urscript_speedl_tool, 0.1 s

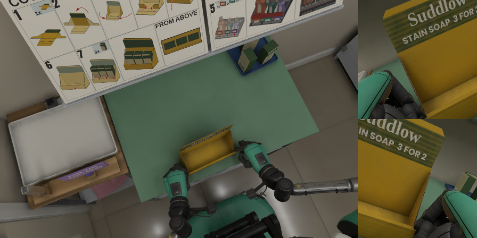R 209 1101 176, -40 87 28, -24 -39 89, 0, tips 21 44 81, 16 54 126, 6 43 74, -10 40 66, -23 39 59. L 19 1101 107, 18 88 44, 34 37 -87, 0, tips 21 -42 81, 19 -38 121, 6 -44 74, -10 -40 66, -23 -39 60. Base. Camera 1134, 0 97 26, 100 0 0

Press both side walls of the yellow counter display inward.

speedl(in_tool([0.000, 0.000, 0.000, 0.00, 0.00, 0.00]), a=5) # right
rq_move(255) # right
set_thumb([0.000, 0.000, 0.000]) # right
set_index([0.004, -0.016, 0.000]) # right
set_middle([0.000, 0.000, 0.000]) # right
set_ring([0.000, 0.000, 0.000]) # right
set_little([0.000, 0.000, 0.000]) # right
speedl(in_tool([-0.004, -0.001, -0.004, 0.00, 0.00, 0.00]), a=5) # left
rq_move(255) # left
set_thumb([0.000, 0.000, 0.000]) # left
set_index([-0.010, -0.022, 0.001]) # left
set_middle([0.000, 0.000, 0.000]) # left
set_ring([0.000, 0.000, 0.000]) # left
set_little([0.000, 0.000, 0.000]) # left
set_base([0.000, 0.000, 0.00])
